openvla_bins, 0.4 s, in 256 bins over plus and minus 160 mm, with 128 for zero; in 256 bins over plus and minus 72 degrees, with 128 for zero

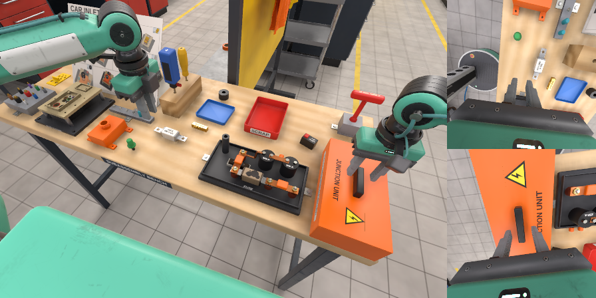R 334 57 521, 1 65 76, -95 -24 21, 42. L -196 -99 572, 0 64 77, 38 -71 59, 18. Base. Camera 546, 0 -64 -77

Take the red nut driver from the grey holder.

152 53 144 128 92 85 96 128 128 128 128 128 128 43 128 128 128
